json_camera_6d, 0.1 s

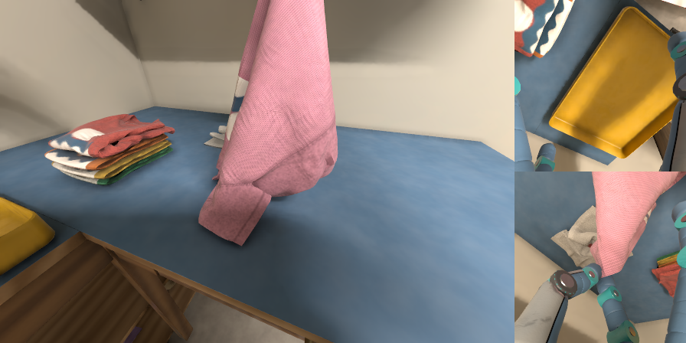R 41 -270 149, 0 61 79, -97 -20 16, 0, tips 0 -7 125, 75 0 122, 0 5 127, -75 0 122. L -410 -181 137, 0 83 56, 86 29 -42, 126, tips 0 73 123, 93 0 112, 0 -72 123, -93 0 112. Base. Head 0 34. Camera 246, 0 -83 -56
{"right": {"position": [0.041, -0.270, 0.149], "rotation": [-0.250, 0.769, -0.589, -0.968, -0.196, 0.155], "gripper": 0.000, "thumb": [0.000, -0.007, 0.125], "index": [0.075, 0.000, 0.122], "middle": [0.000, 0.005, 0.127], "ring": [-0.075, 0.000, 0.122]}, "left": {"position": [-0.410, -0.181, 0.137], "rotation": [0.506, -0.485, 0.713, 0.863, 0.286, -0.417], "gripper": 0.126, "thumb": [0.000, 0.073, 0.123], "index": [0.093, 0.000, 0.112], "middle": [0.000, -0.072, 0.123], "ring": [-0.093, 0.000, 0.112]}, "base": [0.000, 0.000, 0.000], "head": [0.001, 0.599]}

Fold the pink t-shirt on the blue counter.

{"right": {"position": [0.037, -0.289, 0.138], "rotation": [-0.223, 0.798, -0.559, -0.975, -0.181, 0.131], "gripper": 0.000, "thumb": [0.000, 0.025, 0.100], "index": [0.076, 0.000, 0.122], "middle": [0.000, -0.043, 0.084], "ring": [-0.075, 0.000, 0.121]}, "left": {"position": [-0.411, -0.181, 0.137], "rotation": [0.506, -0.485, 0.713, 0.863, 0.286, -0.417], "gripper": 0.126, "thumb": [0.000, 0.072, 0.123], "index": [0.096, 0.000, 0.108], "middle": [0.000, -0.072, 0.123], "ring": [-0.096, 0.000, 0.108]}, "base": [0.000, 0.000, 0.000], "head": [0.001, 0.599]}
